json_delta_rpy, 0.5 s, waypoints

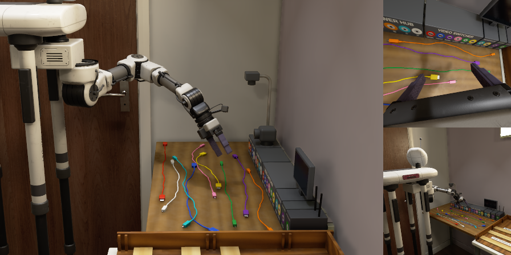R 748 -13 148, 50 -26 -83, 21 -89 40, 110. Base. Camera 590 -1668 728, 2 96 -28, 100 -2 1

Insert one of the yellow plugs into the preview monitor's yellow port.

{"arm": {"position": {"x": -24.1, "y": 23.9, "z": -15.3}, "rotation": {"roll": 22.1, "pitch": 10.6, "yaw": -13.1}}, "base": {"forward": -0.1, "left": -0.2, "turn_left": 0.0}}
